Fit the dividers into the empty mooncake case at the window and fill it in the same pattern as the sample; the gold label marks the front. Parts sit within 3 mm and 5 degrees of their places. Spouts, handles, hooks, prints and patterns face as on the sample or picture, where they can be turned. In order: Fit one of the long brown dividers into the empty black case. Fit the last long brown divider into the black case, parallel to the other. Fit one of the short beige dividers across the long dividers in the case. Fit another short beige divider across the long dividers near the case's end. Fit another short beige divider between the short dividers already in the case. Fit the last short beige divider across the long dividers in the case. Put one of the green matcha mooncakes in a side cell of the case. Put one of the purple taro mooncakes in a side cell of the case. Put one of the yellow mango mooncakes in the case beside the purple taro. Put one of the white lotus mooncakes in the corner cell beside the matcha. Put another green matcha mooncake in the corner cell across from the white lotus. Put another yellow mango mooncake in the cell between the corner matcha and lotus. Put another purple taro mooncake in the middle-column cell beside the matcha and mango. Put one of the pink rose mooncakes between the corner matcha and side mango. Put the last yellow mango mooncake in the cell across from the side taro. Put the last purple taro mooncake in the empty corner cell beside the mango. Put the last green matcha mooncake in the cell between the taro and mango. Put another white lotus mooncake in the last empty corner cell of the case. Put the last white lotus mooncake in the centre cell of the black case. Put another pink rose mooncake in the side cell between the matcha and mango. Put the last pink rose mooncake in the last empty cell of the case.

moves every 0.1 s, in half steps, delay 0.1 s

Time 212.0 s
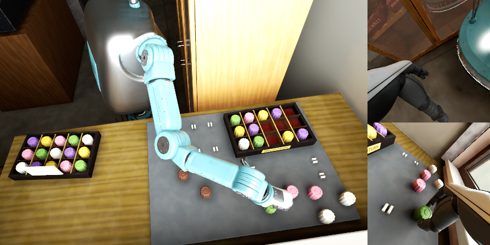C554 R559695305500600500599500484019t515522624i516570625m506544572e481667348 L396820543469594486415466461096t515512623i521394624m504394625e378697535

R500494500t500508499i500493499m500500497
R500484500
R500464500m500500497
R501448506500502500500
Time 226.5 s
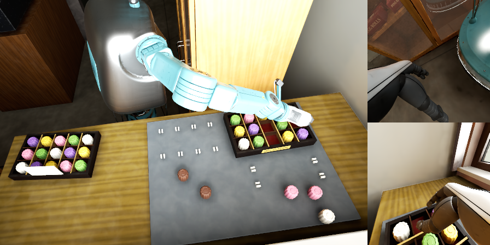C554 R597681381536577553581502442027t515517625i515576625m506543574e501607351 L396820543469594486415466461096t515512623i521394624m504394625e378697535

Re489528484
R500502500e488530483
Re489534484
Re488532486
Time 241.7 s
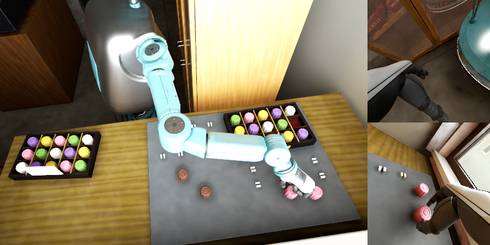C554 R578695316500600500583500444029t515516624i515577625m507543574e486640341 L396820543469594486415466461096t515512623i521394624m504394625e378697535

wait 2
R500502500t500505500i500495500
hold
Rt500505500i500495500
Rt500504500i500495500
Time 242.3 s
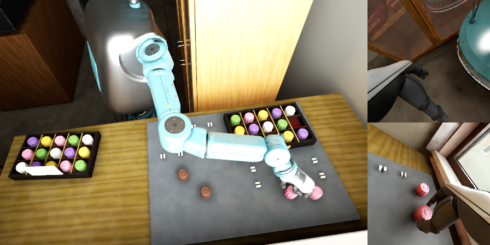C554 R578695316500600500583500444024t515520624i515574625m507543574e486640341 L395820543469594486415466461096t515512623i521394624m504394625e378697535

Rt500503500i500495500
Rt500499500i500499500
Rt500504499i501496499m500500498
Rm500500497
R500496500t500506499i500495499m500500497
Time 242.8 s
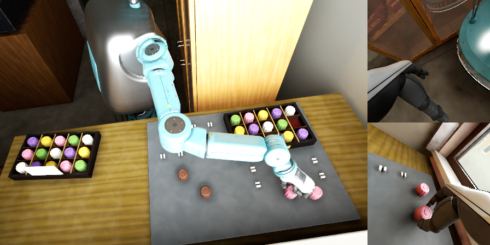C554 R578695316500600500583500444020t515522624i516570625m507543572e486640341 L396820543469594486415466461096t515512623i521394624m504394625e378697535

R500488500m500500497
R500470500m500500497
R499452504m500500497
R498442526m500500497
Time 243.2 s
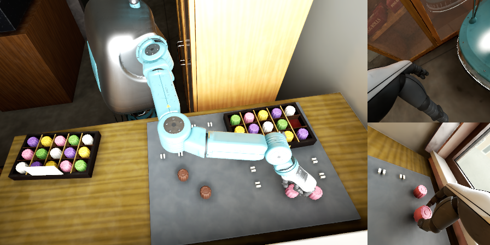C554 R578689317500600500583500444019t515522624i515570625m507543569e486640341 L396820543469594486415466461096t515512623i521394624m504394625e378697535

R497442550499502502500e494500498
R494458574e493504500
R492476590500504500500e491504498
R490492596e496500499
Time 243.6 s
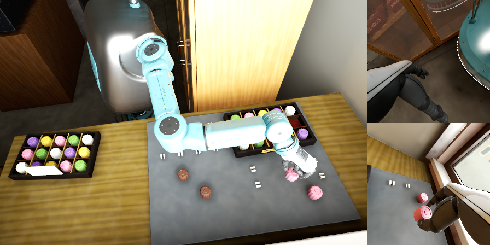C554 R577681328500600500582500443019t515522624i515570625m507543567e485640341 L396820543469594486415466461096t515512623i521394624m504394625e378697535

R491498598e504498501
R491500598502502501500e513496502
R492502597e520496503
R492506590500502500500
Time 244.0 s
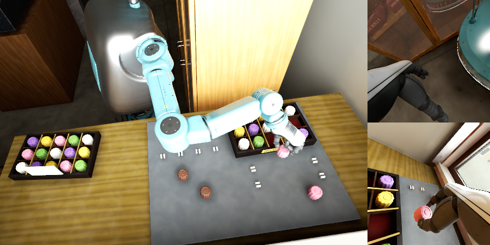C554 R575680352500600500581500442019t515522624i515570625m507543567e486639341 L395820543469594486415466461096t515512623i521394624m504394625e378697535

R494508581500502500500
R494512561
R497514540
R498510519
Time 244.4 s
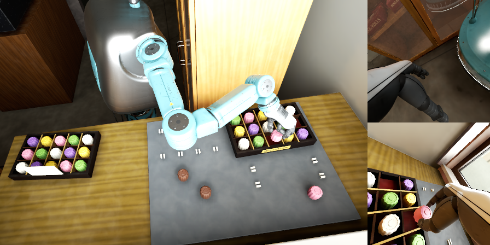C554 R574682365500600500581499441019t515522624i515570625m507543567e491638342 L396820543469594486415466461096t515512623i521394624m504394625e378697535

hold
hold
R500500500
R500502500
R500516500500502503500
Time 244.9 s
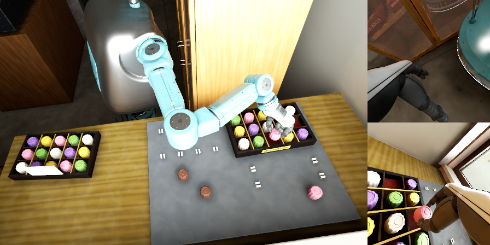C554 R574683366500600500581500441019t515522624i515570625m507543567e491638342 L396820543469594486415466461096t515512623i521394624m504394625e378697535

R500530500
R500536500
R498536499
R500526500
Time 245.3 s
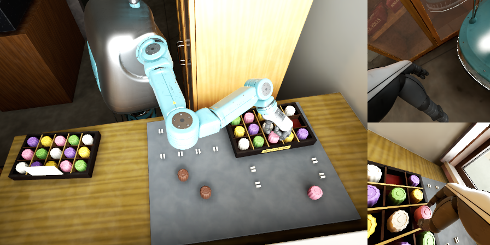C554 R574689366499600500580501440019t515522624i515570625m507543567e492638342 L396820543469594486415466461096t515512623i521394624m504394625e378697535

R500518500
hold
hold
hold
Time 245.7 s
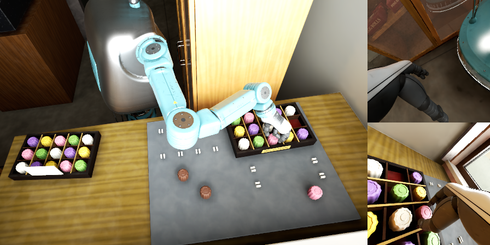C554 R574692366499600500580501440020t515522624i515570625m507543567e492638342 L395820543469594486415466461096t515512623i521394624m504394625e378697535

Rt500502500i500498500
R500498500t500499500i500499500
Ri500501500
Rt500498500i500502500
Rt500498500i500503500
R500498500t500497500i500503500
R500488500t500498500i500503500m500500502
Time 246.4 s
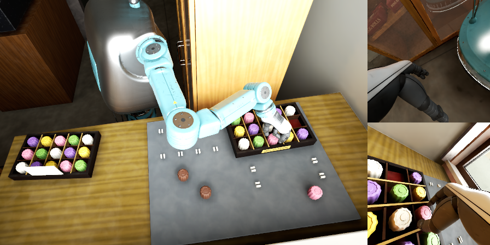C554 R574692366499600500580501440024t515519624i514573625m507543567e492638342 L396820543469594486415466461096t515512623i521394624m504394625e378697535

R501476498m500500504
R503468492m500500505
R509468479500502500500m500500505
R522478454e501504498
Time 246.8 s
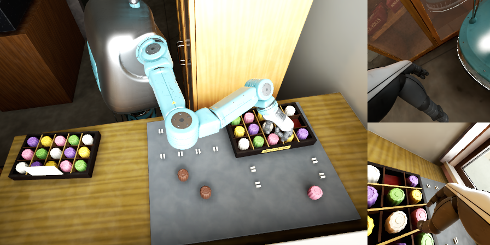C554 R574687365499600500580501440026t515518624i514575625m507543571e491637342 L396820543469594486415466461096t515512623i521394624m504394625e378697535

R533490430500504500500e503504500
R540498415e506502502
R542498409498504499500e512498504
R543498407498504499500m499500501e518496506
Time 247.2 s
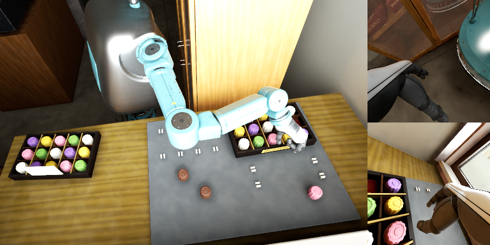C554 R583685347499600500578501438026t515518624i514575625m507543573e493638343 L395820543469594486415466461096t515512623i521394624m504394625e378697535

R543500410e524494511
R543502410500502497500e532494511
R543504410500504497500
R538510416498504499500
